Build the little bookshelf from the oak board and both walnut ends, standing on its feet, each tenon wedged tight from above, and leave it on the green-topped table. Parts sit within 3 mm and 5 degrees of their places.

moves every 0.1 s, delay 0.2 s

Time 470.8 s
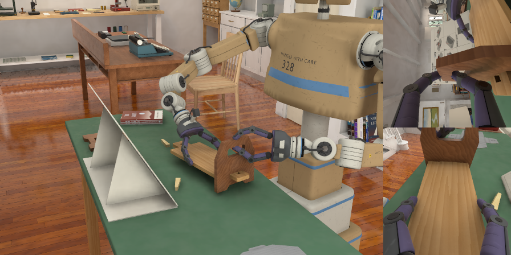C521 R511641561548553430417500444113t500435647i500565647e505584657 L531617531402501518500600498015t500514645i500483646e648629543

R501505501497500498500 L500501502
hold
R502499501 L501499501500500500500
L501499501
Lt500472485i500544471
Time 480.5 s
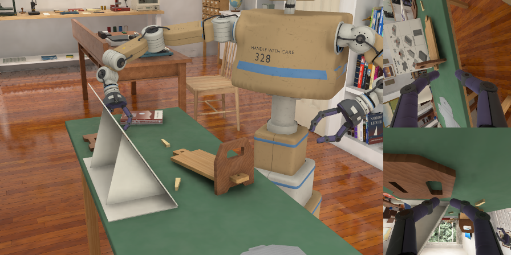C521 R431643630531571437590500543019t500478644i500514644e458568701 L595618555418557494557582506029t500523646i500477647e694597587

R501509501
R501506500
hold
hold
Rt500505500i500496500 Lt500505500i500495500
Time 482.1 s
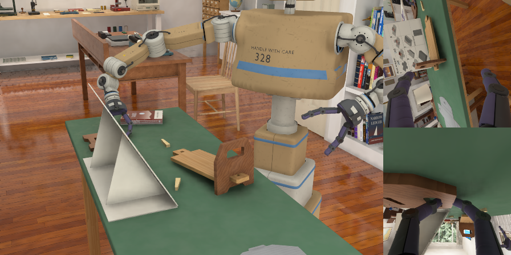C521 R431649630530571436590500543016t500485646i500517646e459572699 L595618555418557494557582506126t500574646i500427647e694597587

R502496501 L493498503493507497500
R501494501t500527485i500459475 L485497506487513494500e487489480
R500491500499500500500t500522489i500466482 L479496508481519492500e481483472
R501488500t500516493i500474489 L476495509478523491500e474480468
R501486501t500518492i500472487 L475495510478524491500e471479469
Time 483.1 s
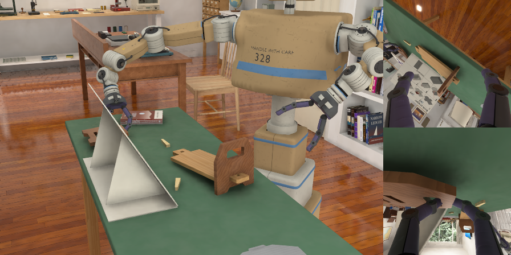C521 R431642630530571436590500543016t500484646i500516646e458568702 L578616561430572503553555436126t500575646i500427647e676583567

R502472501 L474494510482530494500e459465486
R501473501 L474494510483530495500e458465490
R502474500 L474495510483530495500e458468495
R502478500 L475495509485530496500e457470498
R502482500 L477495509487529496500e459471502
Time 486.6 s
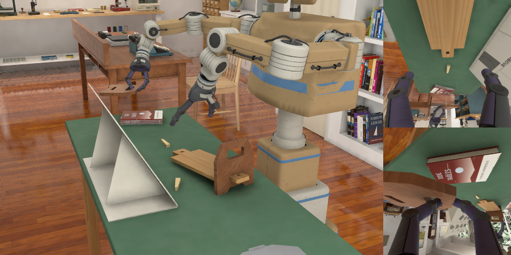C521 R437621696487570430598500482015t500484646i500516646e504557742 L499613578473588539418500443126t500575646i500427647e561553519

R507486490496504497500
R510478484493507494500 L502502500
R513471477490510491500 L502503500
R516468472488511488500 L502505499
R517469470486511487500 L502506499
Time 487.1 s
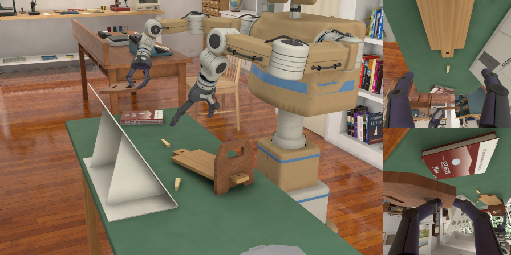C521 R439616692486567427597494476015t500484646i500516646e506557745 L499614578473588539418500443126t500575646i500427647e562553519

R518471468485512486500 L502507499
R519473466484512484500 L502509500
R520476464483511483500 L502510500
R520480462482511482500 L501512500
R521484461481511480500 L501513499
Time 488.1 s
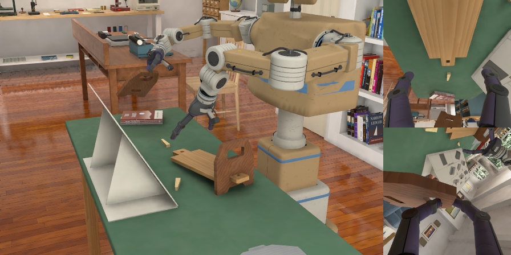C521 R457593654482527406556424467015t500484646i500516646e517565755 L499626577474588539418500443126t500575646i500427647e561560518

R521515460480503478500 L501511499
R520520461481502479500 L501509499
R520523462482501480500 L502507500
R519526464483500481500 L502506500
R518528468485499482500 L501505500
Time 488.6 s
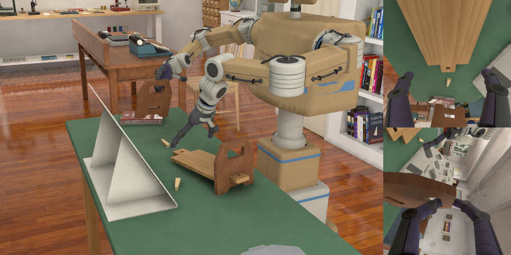C521 R467599632481500402516401497015t500484646i500516646e511579746 L499633577474588539418500443126t500575646i500427647e561564519

R516528472487498484500 L501504500
R513522478490498489500 L502503500
R508514486493499493500e502520479
R504506493
R502500498
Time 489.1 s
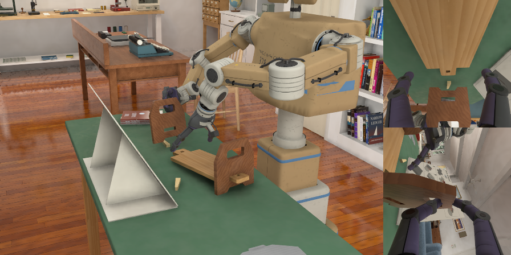C521 R475613616480480404486404523015t500485646i500516646e511600730 L499636577473588539418500443126t500575646i500427647e561566519

hold
hold
R501498500500500499500
L501499500
L501502500
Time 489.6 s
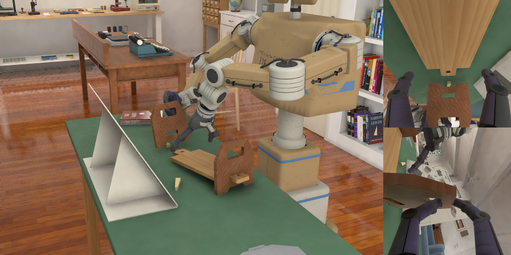C521 R476615615480478405483405525015t500485646i500516646e511602728 L499636577473588539418500443126t500575646i500427647e562566519

L501507500
L501512499
L500516498
L501517499
L501514499
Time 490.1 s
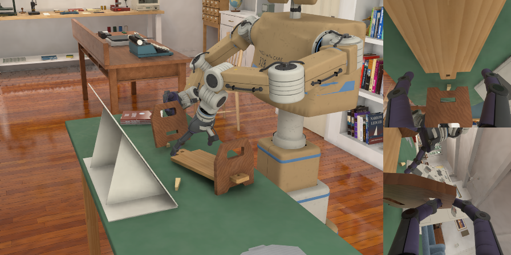C521 R476615615480478405482405525015t500485646i500516646e511602728 L499640577474588539418500443126t500575646i500427647e561568519

L502511500
L501507500
L501504500
hold
hold
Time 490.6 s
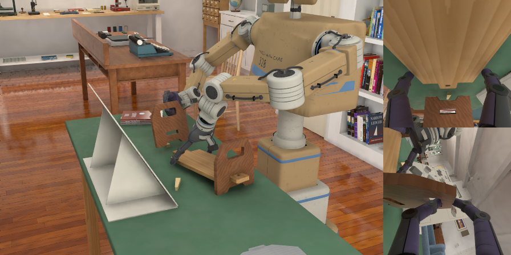C521 R476615615480478405482405525015t500485646i500516646e511602728 L499647577474588539418500443126t500575646i500427647e562573520

hold
Lt500494500i500505500
hold
Lt500494500i500505500
Lt500496500i500504500
Lt500497500i500504500
Li500501500
Lt500489503i500519503
Lt500475504i500541502
Lt500463503i500558497
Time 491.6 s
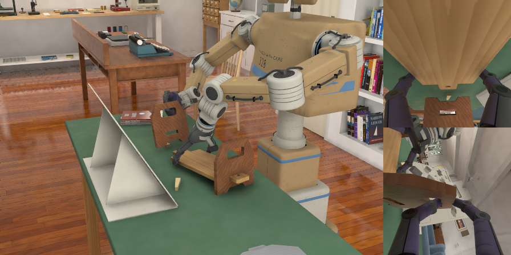C521 R476615615480478405482405525015t500485646i500516646e511602728 L499647577473588539418500443118t500567646i500433646e562573520

Lt500463502
R502500498 L501497499501500501500t500462500i500557495
R503501495 L501494499502500502500
R505502492 L502488499504500503500
R507504489 L503483498507500504500i500558495
R507504489 L503482497507500505500
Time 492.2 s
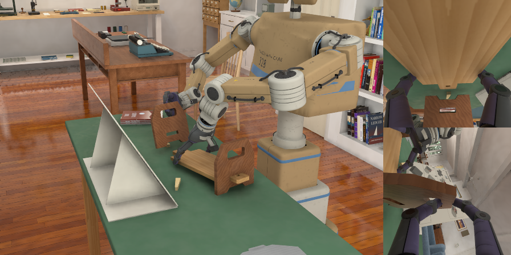C521 R476615614480478405482405525015t500485646i500516646e511603727 L499647577472587540418500443113t500565647i500435647e563573519

R506503491 L503486498505501504500
R504502495 L502491499504500503500
R502500498 L501495500502500501500
hold
hold
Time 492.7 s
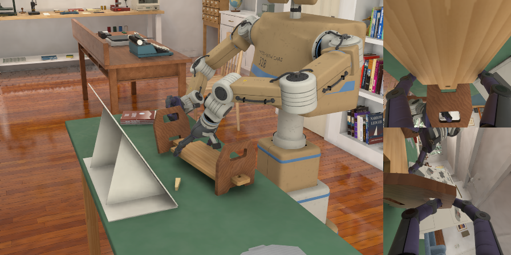C521 R478618609479478405482405525015t500485646i500516646e511606723 L500640576466581548418500443113t500565647i500435647e569573513

hold
hold
hold
R501498501t500530482i500459474
hold
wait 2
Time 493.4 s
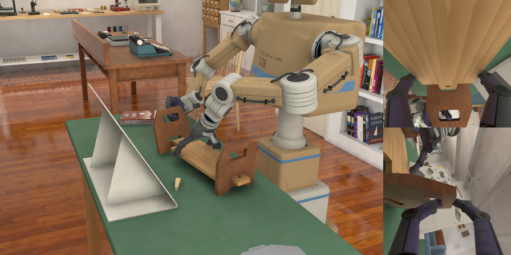C521 R478618609480478405482405525015t500485645i500516646e511606723 L500640576467581549418500443113t500565647i500435647e569573513

R505500496499499500500
R508502492
R508501491
R506499492500500501500
R505496494501500502500
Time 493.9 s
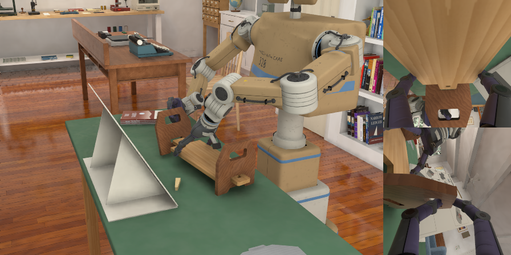C521 R480619607480478405482405526015t500485645i500516646e512607722 L500640576467581549418500443113t500565647i500435647e569573513

R505495496503500502500
R506494495506500504500
R507493492508500506500
R508493490510500507500
R509493489511500507500
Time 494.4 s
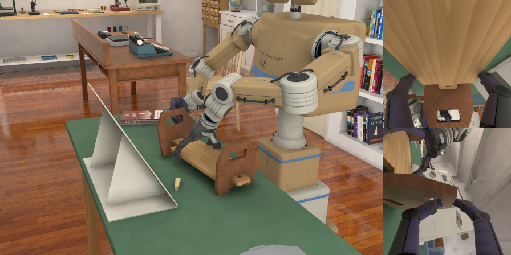C521 R483618603481483403487403520015t500485645i500516646e510606721 L500640576467581549418500443113t500565647i500435647e569573513

R510494489511500508500
R510495488510499508500
R511497486508499506500e490492489
R511498485505500503500
R512498486
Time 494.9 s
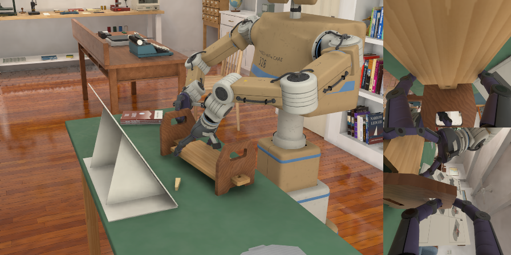C521 R487616597483499401500400501015t500485645i500516646e505600720 L500640576467581549418500443113t500565646i500435647e569573513

R512498486
R510499487
R509499490
R506498495
R502498499
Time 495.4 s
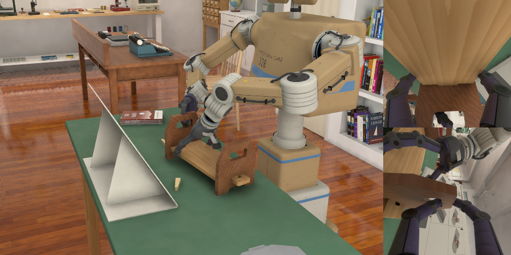C521 R492616589483502402502400498015t500485645i500516646e504602714 L500640576467581549418500443113t500565646i500435647e569573513

hold
hold
R501500501 L501500500
R500503501498500499500 L502501500499500499500
R500504501 L502502501498500499500
R500503502498500499500 L501502501498500499500
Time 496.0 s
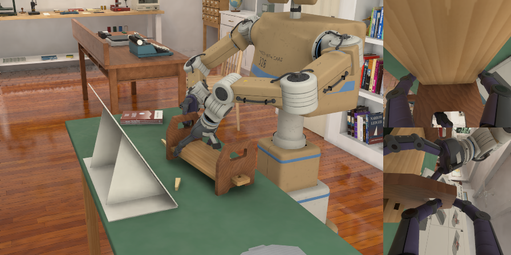C521 R493616588483502402502400498015t500485645i500516646e504602712 L500640576467581549418500443113t500565647i500435647e569573513

hold
R501499501499500499500
hold
hold
R501499500t500516493i500476490 L501499500t500481502i500530502
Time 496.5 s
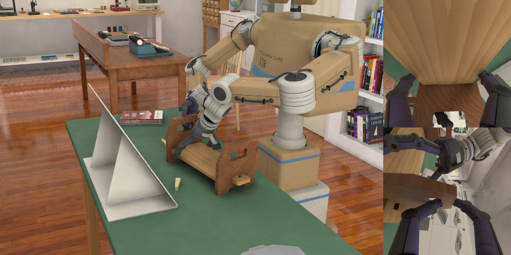C521 R492618589483499402500400501015t500485645i500516646e506604712 L500641576468582547418500443113t500565646i500435647e568573514

Rt500499500i500499500 Lt500501500i500500501
Rt500498500i500502500 Lt500502500i500498500
Rt500496500i500504500 Lt500504500i500496500
Lt500506501i500494500
Lt500508500i500493500
Rt500498500 Lt500505500i500496500
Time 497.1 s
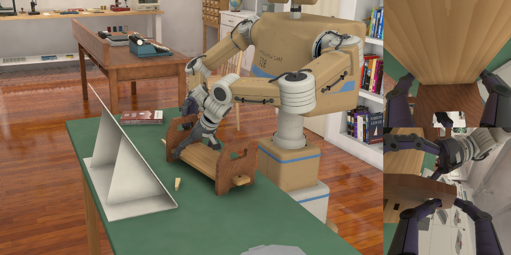C521 R492618589483499402499400501022t500481645i500520646e506604712 L500641576468582547418500443121t500569646i500432647e568573514

Rt500498500i500501500
R499498504t500498500i500501500 L501494501t500499500
R495498509t500498500 L501487501
R492498513i500501500 L501483500
R491499515t500499501 L501481500
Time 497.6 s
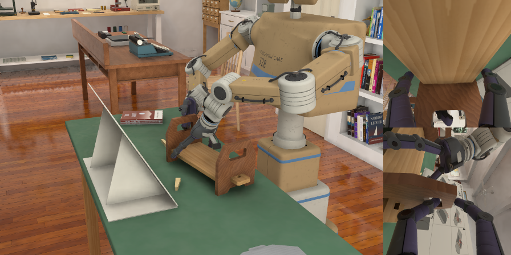C521 R492618590483499402499400501027t500478645i500521646e506604713 L500640576468582547418500443126t500575646i500426647e568573514

R493499512 L501486501
L501492501
hold
hold
R499497503502499496500 L501496500t500495500i500506500
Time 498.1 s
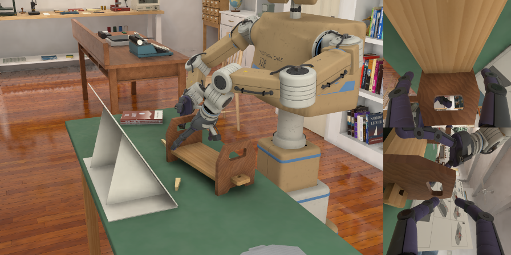C521 R488618595483499402499400501029t500477646i500522647e506602717 L500634576468582547418500443126t500574646i500426647e567569514

R497496506503497491500 L501492500501499502500t500488500i500512500
R494496511506494483500e489478509 L501487500501498504500
R491496514508492476500e486471511 L502484500501498505500t500490499i500510499
R488499517511492472500 L502478501502497507500t500493499i500510499
R488502517513493471500 L502474501502496509500t500494500i500511500e512493490
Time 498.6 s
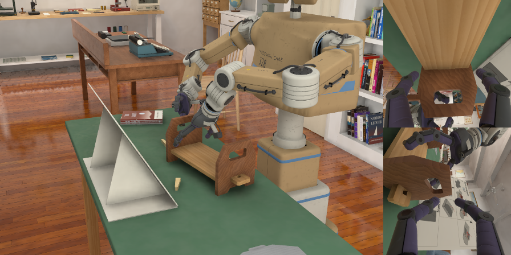C521 R486618598489508401481402495029t500477646i500522647e503597720 L500630576464581547419497442109t500563646i500438647e569569512

R488504517514494471500 L503471500502496509500t500495500i500512500
R487507517516495471500 L503470500503496510500t500494500i500512500
R488511517517497472500 L502471500503496510500t500493500i500512500
R488513516518498472500 L501470501503495510500t500492500i500512500
R488517516519499472500 L502470501503495509500t500492500i500512500
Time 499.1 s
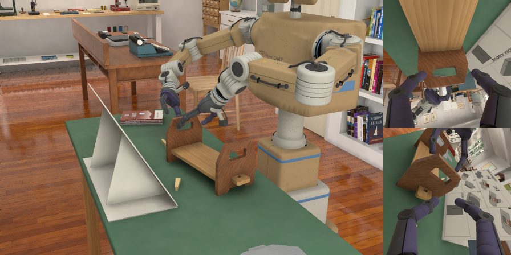C521 R480621607510531406436430470029t500477646i500522647e498584724 L500616576448571547425487436083t500553646i500454647e576566507

R488521516520500473500 L502472500502496509500t500492500i500512500
R489523516520501476500 L502476500502497508500t500492500i500512500
R490523514520502478500 L502481500502498506500t500492500i500512500
R492518511516502484500 L501486501501498505500t500489500i500511500
R495512507511502490500 L501490501t500488500i500505500
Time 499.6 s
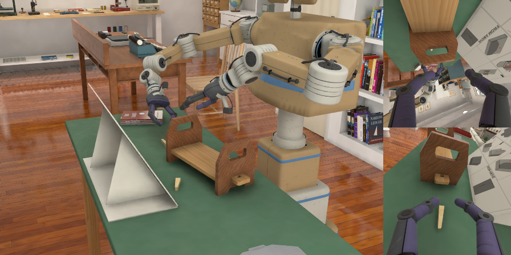C521 R473633617531551420413482455029t500477646i500522647e492577713 L500602576434560545433479429054t500541646i500471647e582564503

R499506504506501496500 Lt500488500i500505500
R501501501 L502497501500500501500t500488500
Lt500497499i500507498
L501499500t500489496i500520492
R502500500 Lt500497499i500504499
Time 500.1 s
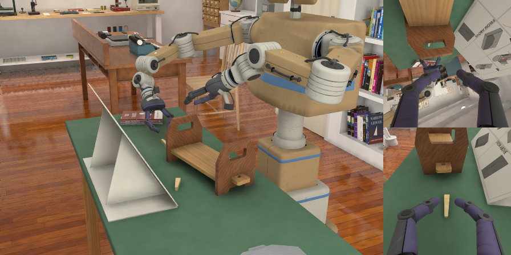C521 R471638619537557427411500455029t500477646i500522647e490575703 L500599576431557544435476428028t500524646i500480647e583563503

R502504501 Lt500489497i500511496
R501509501 Lt500501502i500489504
R501514501
R501518501
R502517501 Lt500502501
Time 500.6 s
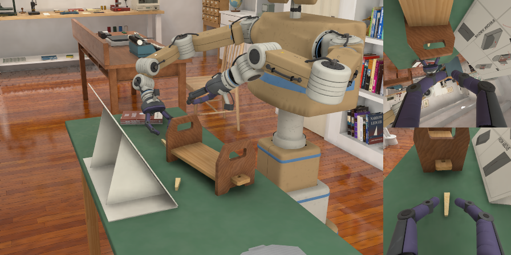C521 R471641619537557427411500455029t500477646i500522647e490576702 L500599576431557544435476428012t500517644i500489644e583563503

R502513501
R502508501
R501505501
R501502501
hold
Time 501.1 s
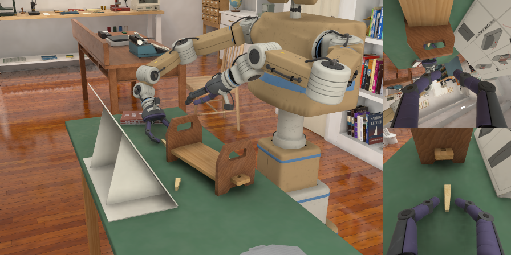C521 R471649620537557427411500455029t500477646i500522647e491580698 L500599576431557544435476428022t500520646i500481646e583563503

hold
Rt500506500i500495500
hold
hold
Rt500506499i500495500
Rt500506499i500495500
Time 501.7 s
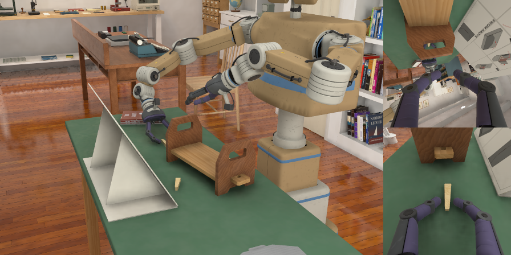C521 R471649620537557427411500455021t500481647i500519647e491581698 L500599576431557544435476428022t500520646i500481646e583563503

Rt500506499i500495500
Rt500506500i500495500
Rt500505500i500495500
Rt500505500i500495500
Rt500503499i500496499
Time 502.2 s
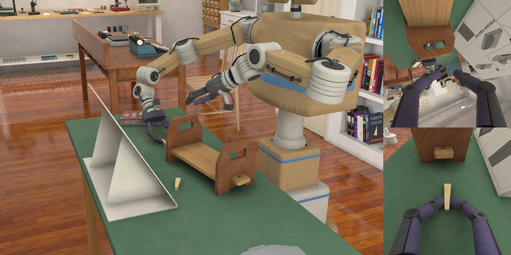C521 R471650620537557427411500455009t500487646i500513647e491581698 L500599576431557544435476428022t500520646i500481646e583563503

Rt500509496i500488494
Rt500514493i500480490
R501498500t500516492i500479489 L501498501499502501500
R501495500t500516492i500479489 L502497502496507502500
R502489500t500513494i500482491 L503495503491513505500
R503482500499499501500t500508497i500488495 L504493504487521509500
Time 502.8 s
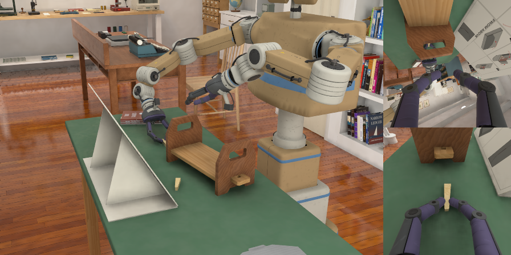C521 R471650620537557427411500455005t500489646i500510646e491580698 L500599576431557545434476429022t500520646i500481646e583563503

R506475499498497502500t500507497i500490496e496486509 L505492505484527513500
R509467495497495503500 L505491505483530515500
R512461493495493504500 L505491505483530516500
R515458491493491505500 L505491505484530517500
R517456489491489506500t500508497i500489495 L505491505485531518500e495491502
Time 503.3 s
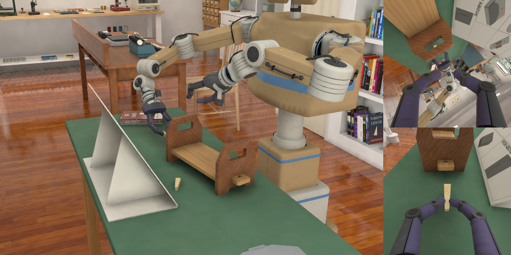C521 R473639618538557427412496452005t500489646i500511646e490575703 L502596578441558557420449468022t500520646i500481646e584561502

R518456488490488507500t500510496i500486494 L505491505487531519500e495489502
R520456487490488507500t500508497i500489495 L505491505488530520500e494491503
R521456486489487507500t500507497i500490496 L505491505489530521500
R522459485488487508500t500508497i500488495 L505491505490530522500
R523461484486487508500t500507497i500490496 L504492505492530523500
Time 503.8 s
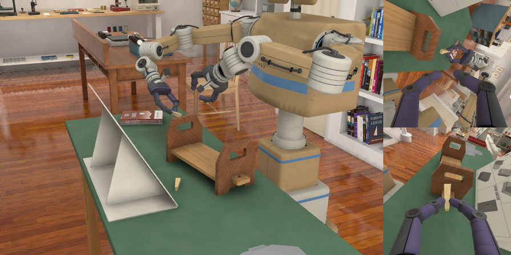C521 R482616612545550427425477438005t500489646i500511646e489567706 L504592581458557570442423527022t500520646i500481646e582557503

R524463484485487509500 L504492506493529523500
R523468484486487509500t500508497i500488495 L505492506494527523500
R520475486488489507500t500507497i500490496 L505493505496523520500
R515484490491492505500 L503495503498516514500
R510491495494496503500 L502496502499510508500
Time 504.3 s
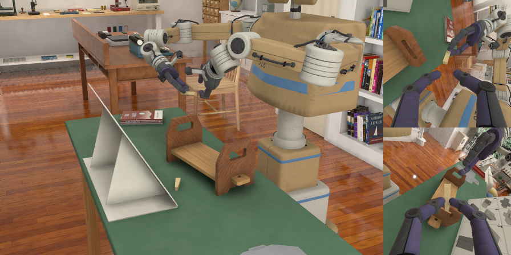C521 R493596603555541428447450431006t500489646i500511646e488561703 L507588584475554581500417556022t500520646i500481646e578553505

R505495499497498501500
hold
hold
hold
hold
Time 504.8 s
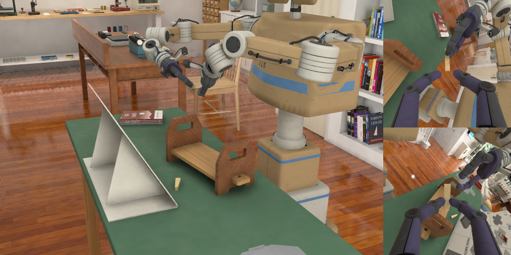C521 R497592600559537429455442432006t500489646i500511646e488561701 L507586584482552583521419555022t500520646i500481646e576551507

L501499501
L501499502
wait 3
L500501504
L500503508
L499506513
L498508516501499501500
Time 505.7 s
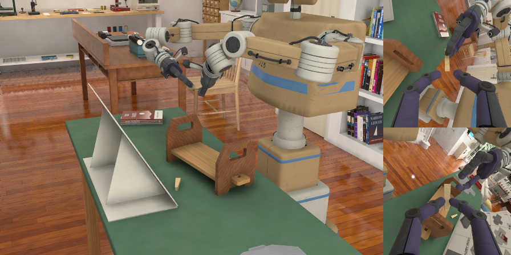C521 R497592600559537429455442432006t500489646i500511646e488561701 L507587585482552583521419555022t500520646i500481646e576552507

L498507514
L499504510
L500501506
hold
hold
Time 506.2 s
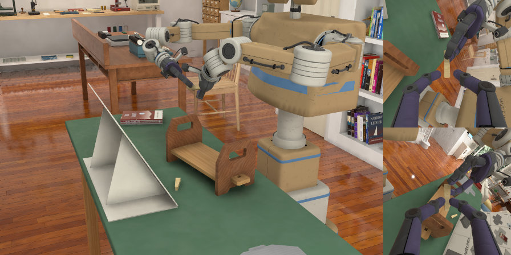C521 R497592600559537429455442432006t500489646i500511646e488561701 L506591591481551584521419555022t500520646i500481646e573555509

hold
Lt500495500i500504500
hold
Li500505500
Lt500495500i500505500
Lt500496500i500505500
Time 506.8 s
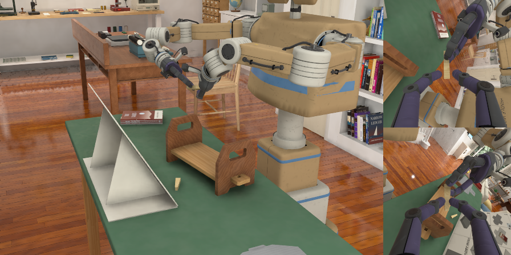C521 R497592600559537429455442432006t500489646i500511646e488561701 L506591592481551584521419555017t500517646i500483646e572555509

Lt500496500i500505500
Lt500499500i500501500
Lt500490495i500515493
Lt500480490i500529484
Lt500474485i500537475
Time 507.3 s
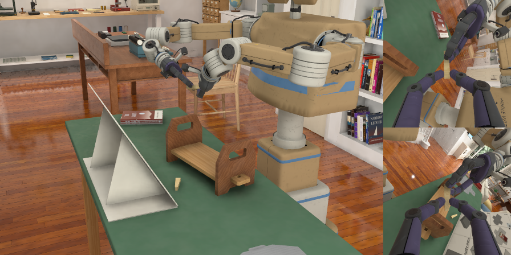C521 R497592600559537429455442432006t500489646i500511646e488561701 L506591592481551584521419555009t500513646i500487647e572555509

Li500536476
Li500537476
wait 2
Rt500504499i500495498
Rt500499500i500499500
Rt500498500i500502500
Rt500496500i500504500
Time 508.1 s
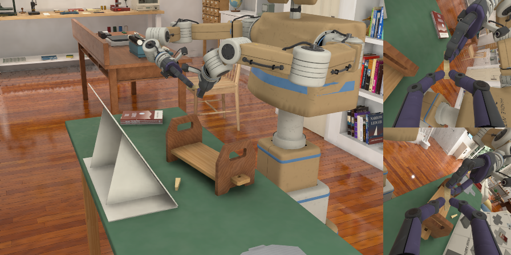C521 R497592600559537429455442432006t500489646i500511647e488561701 L506591592481551584521419555005t500510645i500489646e572555509

Rt500492500i500508500
Rt500493500i500508500
Rt500496500i500505500
hold
R499497503
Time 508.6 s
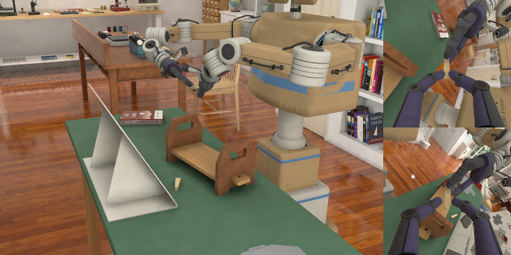C521 R497592600559537429455442432020t500481646i500518647e488561701 L506591592481551584521419555005t500510645i500489646e572555509

R496495507
R491492513 L503498498501498499500
R485488521 L505497493501496496500
R484487522 L511495483502490490500
R486489519 L518492470504483483500
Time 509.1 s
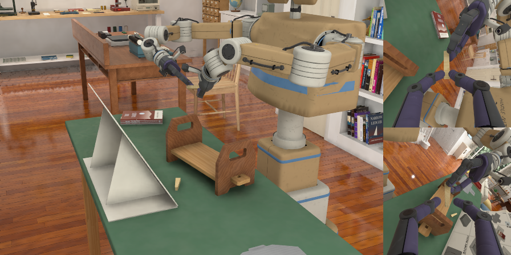C521 R495591603559537429455442432023t500480646i500520647e488559703 L506591591480551584520419554005t500510645i500489646e573555508

R493493511 L524492459506477478500
R498496504 L527494453507474475500
R501499501 L528497451509473473500
L527499451510471473500
L528502450511471474500
